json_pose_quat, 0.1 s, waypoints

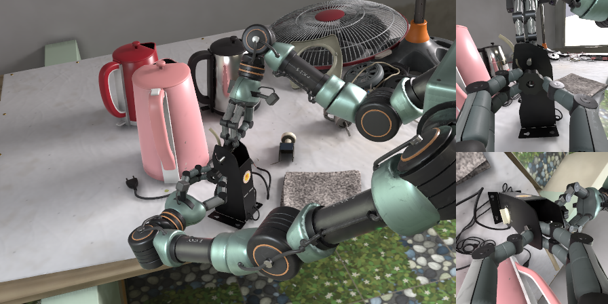R 603 -57 201, 5 51 -86, 1 86 51, 2, tips 0 -7 139, 12 13 144, -12 12 144. L 602 43 162, -2 -100 3, -98 1 -19, 24, tips 0 21 145, 12 -21 146, -12 -20 146. Camera -47 902 1004, 47 -66 -58, -85 -52 -9
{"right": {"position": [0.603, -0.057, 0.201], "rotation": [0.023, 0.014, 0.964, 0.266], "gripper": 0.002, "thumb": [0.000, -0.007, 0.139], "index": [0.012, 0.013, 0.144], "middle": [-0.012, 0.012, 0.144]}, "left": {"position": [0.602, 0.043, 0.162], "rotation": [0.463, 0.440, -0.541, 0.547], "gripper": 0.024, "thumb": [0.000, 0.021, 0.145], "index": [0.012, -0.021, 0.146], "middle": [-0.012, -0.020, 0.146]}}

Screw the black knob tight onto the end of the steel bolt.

{"right": {"position": [0.603, -0.058, 0.200], "rotation": [0.022, 0.014, 0.963, 0.267], "gripper": 0.000, "thumb": [0.000, 0.002, 0.136], "index": [0.012, -0.003, 0.138], "middle": [-0.012, -0.003, 0.138]}, "left": {"position": [0.602, 0.042, 0.162], "rotation": [0.462, 0.441, -0.541, 0.547], "gripper": 0.010, "thumb": [0.000, -0.008, 0.132], "index": [0.012, 0.004, 0.136], "middle": [-0.012, 0.002, 0.137]}}
